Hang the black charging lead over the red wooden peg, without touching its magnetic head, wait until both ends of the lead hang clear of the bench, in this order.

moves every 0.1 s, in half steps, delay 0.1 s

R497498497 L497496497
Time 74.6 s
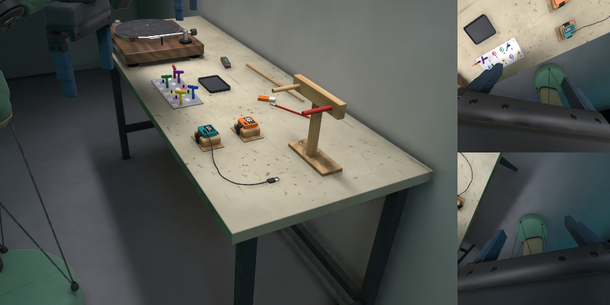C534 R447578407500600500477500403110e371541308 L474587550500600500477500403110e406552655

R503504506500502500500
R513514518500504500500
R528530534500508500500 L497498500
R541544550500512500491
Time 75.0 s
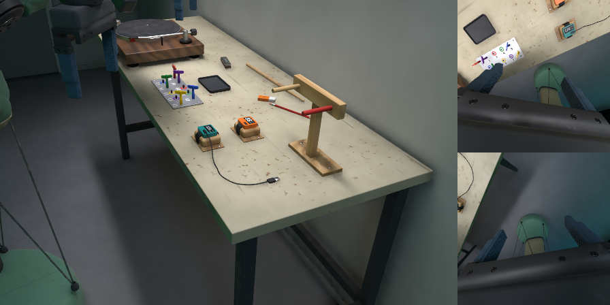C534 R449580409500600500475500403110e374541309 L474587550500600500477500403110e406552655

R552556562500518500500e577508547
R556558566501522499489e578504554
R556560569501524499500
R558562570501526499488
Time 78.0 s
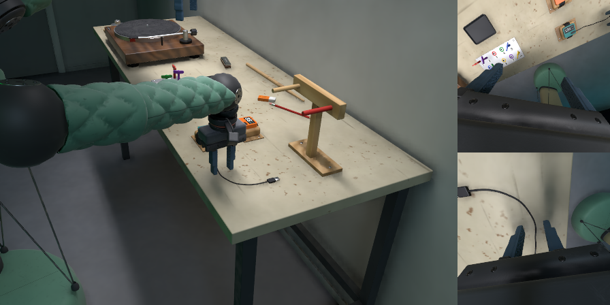C534 R501664468500600500414500449036e434575366 L474587550500600500477500403110e406552655

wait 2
R497500500
R497504500
R497508500
R497508497
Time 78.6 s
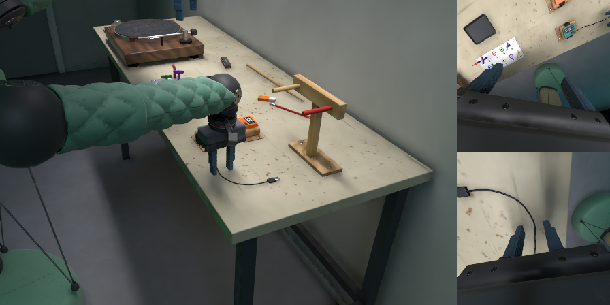C534 R501665468500600500414500449036e434575365 L474587550500600500477500403110e406552655

R497508497
R497508497
R497508500
R497504500
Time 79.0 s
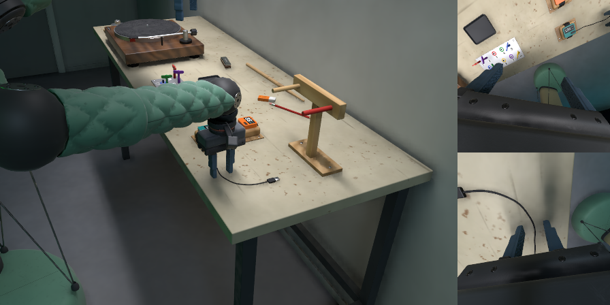C534 R501667468500600500414500449036e434576366 L474587550500600500477500403110e406552655

R497502500
R497502497
R497504497
R499504499
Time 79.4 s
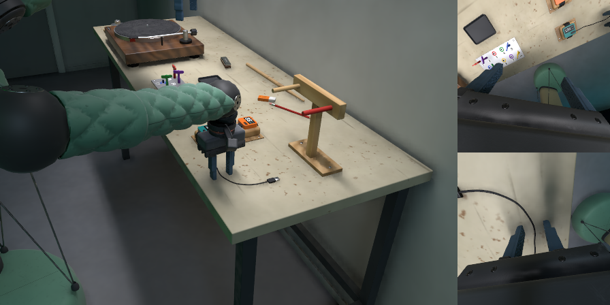C534 R500669468500600500414500449036e434577366 L474587550500600500477500403110e406552655

R499496499
hold
hold
R496498499
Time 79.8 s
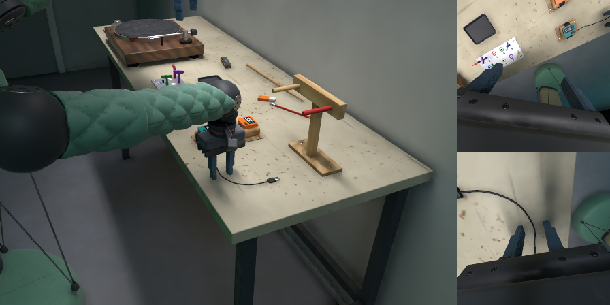C534 R501669468500600500414500449036e434577366 L474588550500600500477500403110e406552655

hold
hold
R499496499500500500464
hold
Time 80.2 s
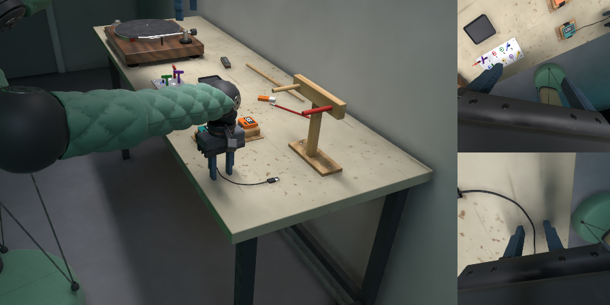C534 R500669468500600500414500449036e434577366 L474587550500600500477500403110e406552655

hold
R497498500
hold
hold
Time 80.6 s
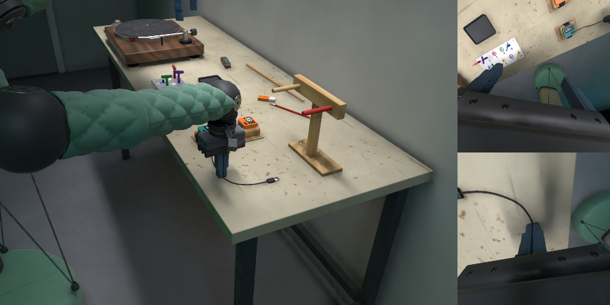C534 R501669468500600500414500449001e434577366 L474587550500600500477500403110e406552655

hold
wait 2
R499482499
R497462500
R496438504
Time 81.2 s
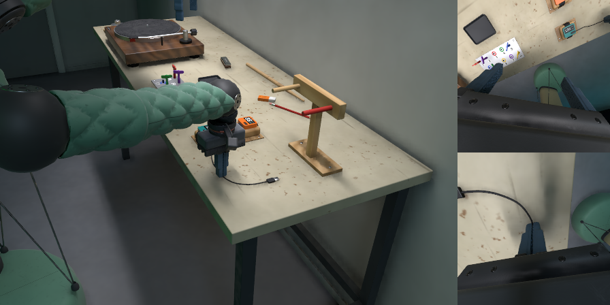C534 R501667468500600500414500449001e434577366 L474588550500600500477500403110e406552655

R492422512
R489406523
R486398533
R487396537e507452528
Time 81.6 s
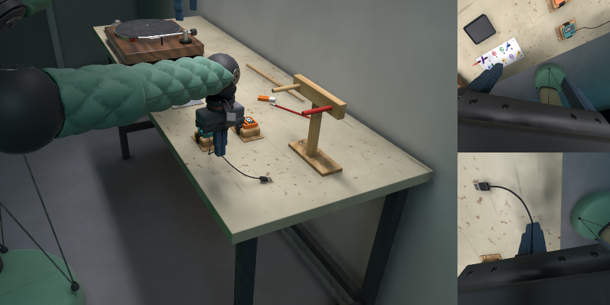C534 R499651472500600500414500449001e433570366 L474587550500600500477500403110e406552655

R484398537e507450531
R486406533
R487414532
R488420527
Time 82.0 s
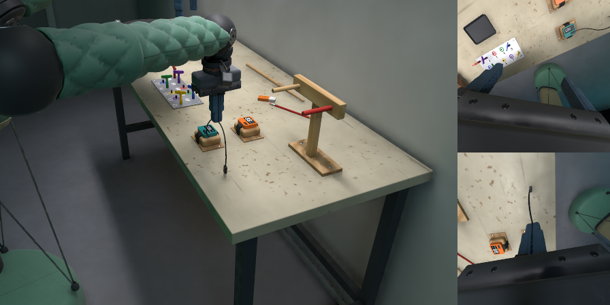C534 R497632479500600500414500449001e434558370 L474587550500600500477500403110e406552655

R490422526
R498420520
R509422508
R533442479500502500500
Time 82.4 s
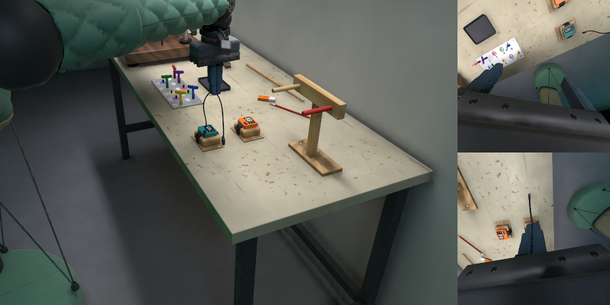C534 R496616484500600500414500449001e434551373 L474587550500600500477500403110e406552655

R556460451500504500500
R571482430e501506499
R575498423500504500500
R577506421499504499500
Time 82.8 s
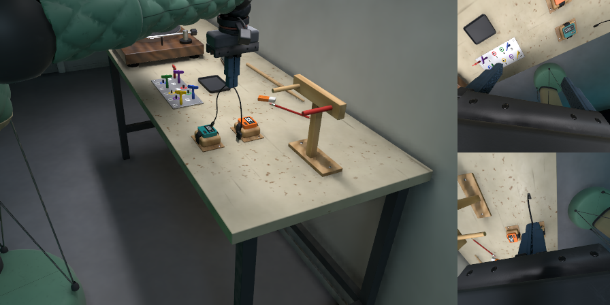C534 R508609474499600500413500450001e433548372 L474587550500600500477500403110e406552654

R578508425499504499500
R581506436500504497500
R587508445501504499500
R581508466
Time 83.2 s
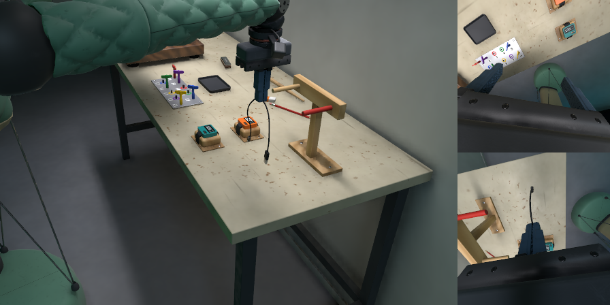C534 R525611460500600500412500453001e433551371 L474587550500600500477500403110e406552655

R567508486
R547502503
R530500509
R513498507 L496496499
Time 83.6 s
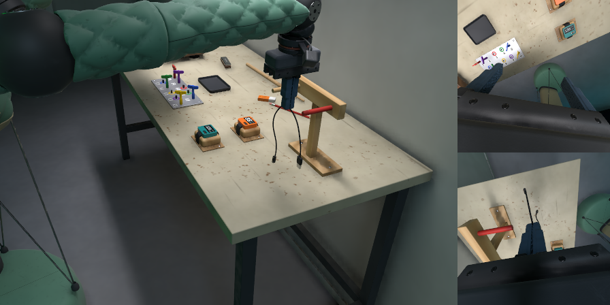C534 R538613457499600501411500454001e437555379 L474588550500600500477500403110e406552655

hold
hold
R497496497
hold
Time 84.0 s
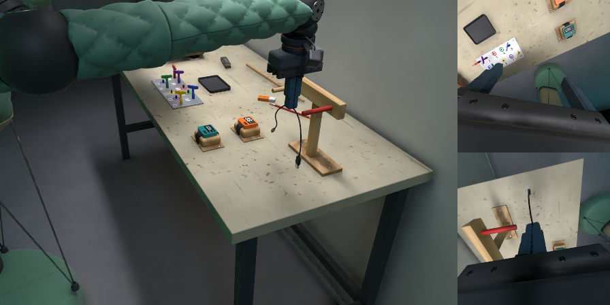C534 R539613458500600500411500453001e437556381 L474587550500600500477500403110e406552655

hold
hold
hold
hold
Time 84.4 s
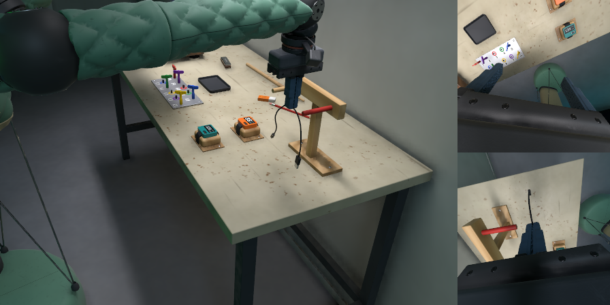C534 R540613458500600500412500453001e437556381 L474588550500600500477500403110e406552655

hold
hold
hold
hold
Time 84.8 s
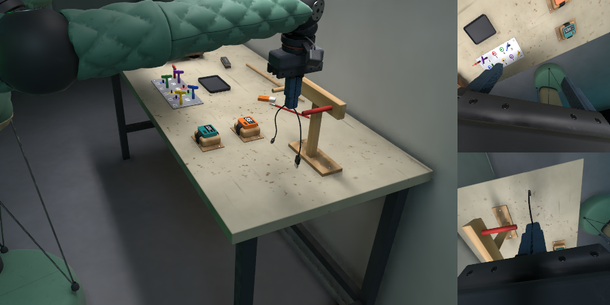C534 R539613458500600500412500453001e437556381 L474588550500600500477500403110e406552655

hold
hold
hold
hold
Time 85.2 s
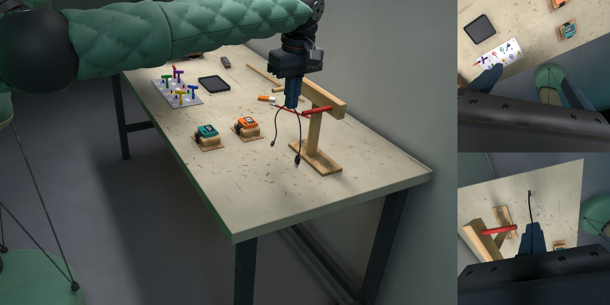C534 R539613458500600500412500453001e437556381 L474588550500600500477500403110e406552655

R509498505500502500500
R522498512
R535500521499504499500
R545500525499504499500
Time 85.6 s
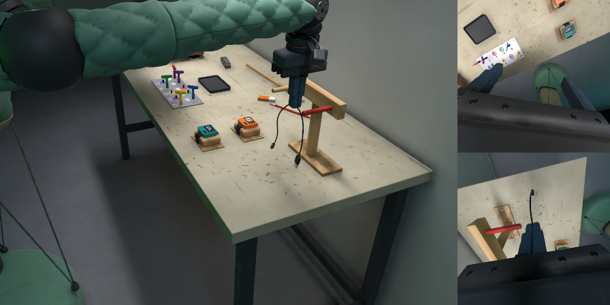C534 R543613460500600500411500454001e439556384 L474587550500600500477500403110e406552655

R549502529
R552502529501502499500 L496496499
R545508525
R533512517
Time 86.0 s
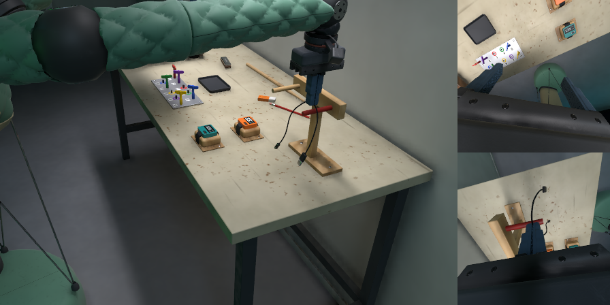C534 R554615466500600500410500456001e443559399 L474588550500600500477500403110e406552655

R517516511
R507514504
R500508497
L497496497
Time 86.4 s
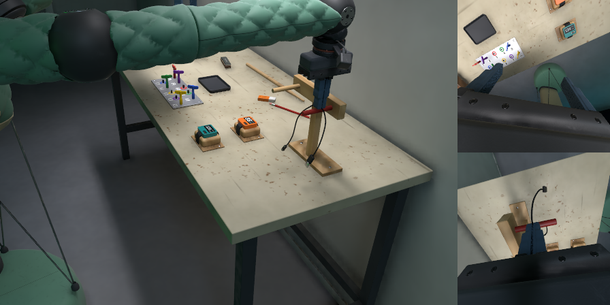C534 R558618468500600500410500456001e444562408 L474588550500600500477500403110e406552655

L497496497
hold
R497496500
R497496500500500500521
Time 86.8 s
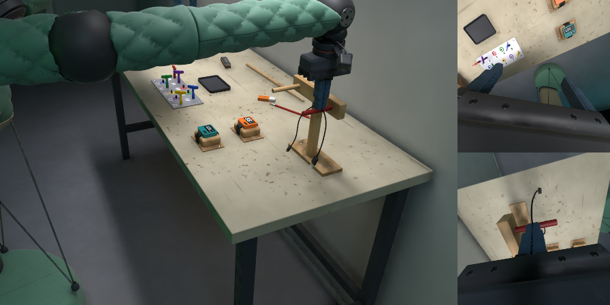C534 R558619468500600500410500456001e444563408 L474587550500600500477500403110e406552655

R496498499
hold
hold
R496488499
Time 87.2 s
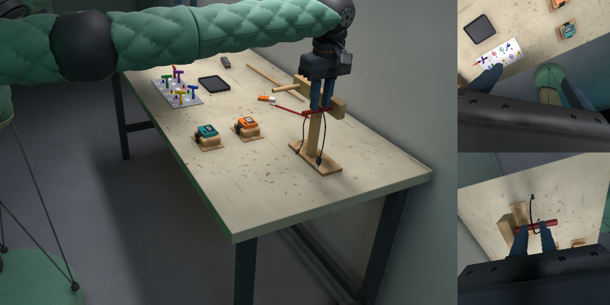C534 R558619468500600500410500456022e444563408 L474587550500600500477500403110e406552655

R496474499
R491452497
R486432492
R476422488
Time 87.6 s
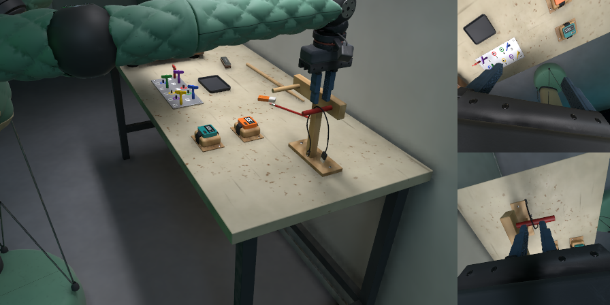C534 R557612468500600500410500456022e444560408 L474588550500600500477500403110e406552655

R465426481
R464440480
R468458484
R478474491
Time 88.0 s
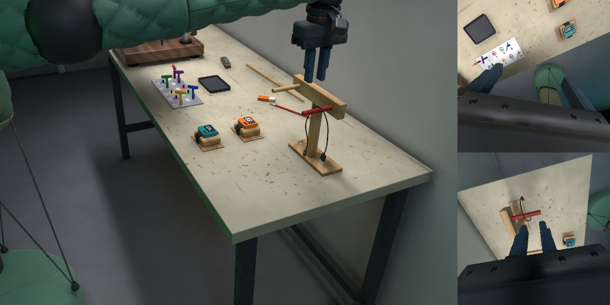C534 R552599465501600500410501456022e442552400 L473587550500600500477500403110e406552655

hold
hold
hold
hold
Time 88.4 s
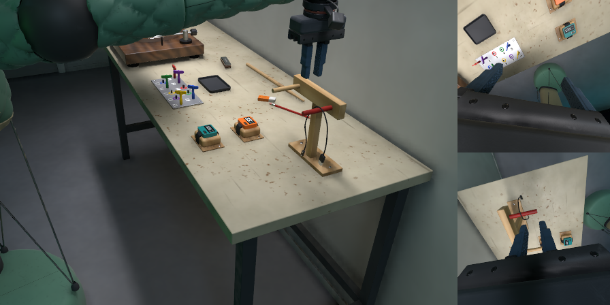C534 R550597465500600500410500456022e441550398 L474588550500600500477500403110e406552655

hold
hold
R494496497
hold
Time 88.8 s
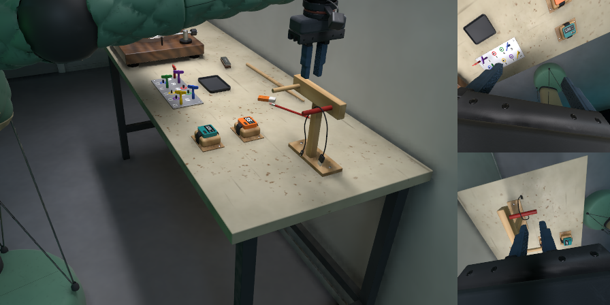C534 R550597464500600500410500456022e441550398 L474587550500600500477500403110e406552655

hold
hold
hold
hold
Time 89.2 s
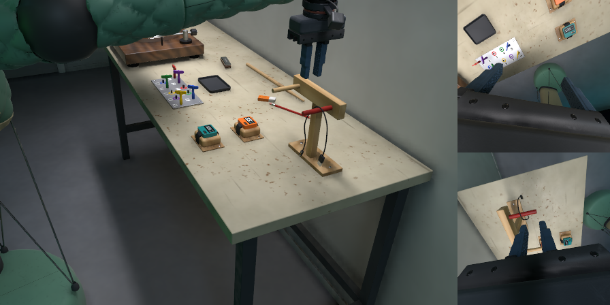C534 R550597464500600500410500456022e441550397 L474587550500600500477500403110e406552655

hold
hold
hold
hold
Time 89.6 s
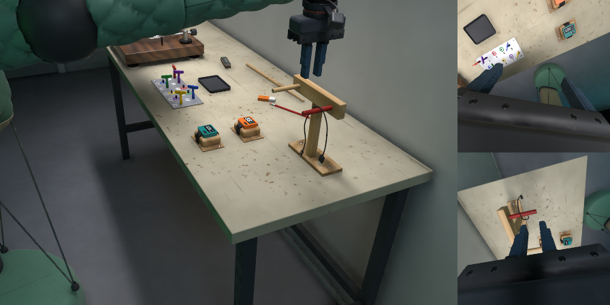C534 R550597464500600500410500456022e441550397 L474587550500600500477500403110e406552655

hold
hold
hold
hold
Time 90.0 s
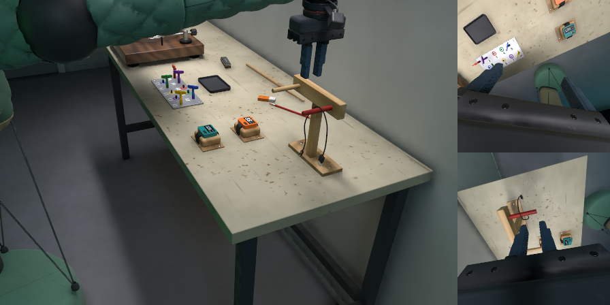C534 R550597464500600500410500456022e441550397 L474587550500600500477500403110e406552655

hold
hold
hold
hold
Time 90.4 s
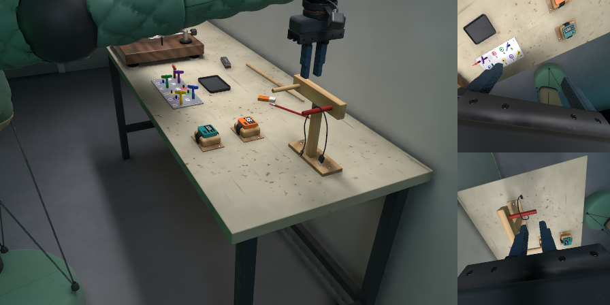C534 R550597464500600500410500456022e441550397 L474587550500600500477500403110e406552655

hold
hold
hold
hold
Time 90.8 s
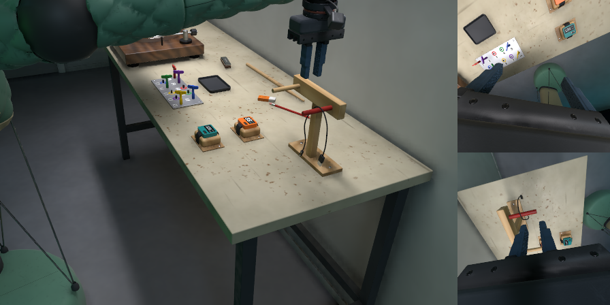C534 R550597464500600500410500456022e441550397 L474587550500600500477500403110e406552655

hold
hold
hold
hold
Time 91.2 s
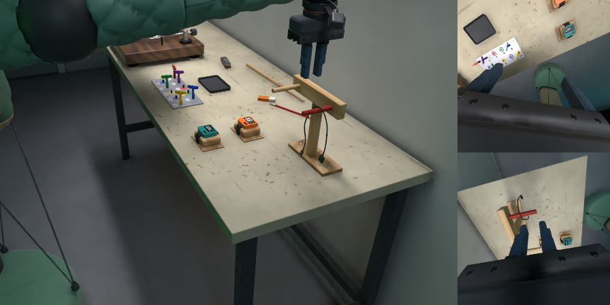C534 R550597464500600500410500456022e441550397 L474587550500600500477500403110e406552655

done
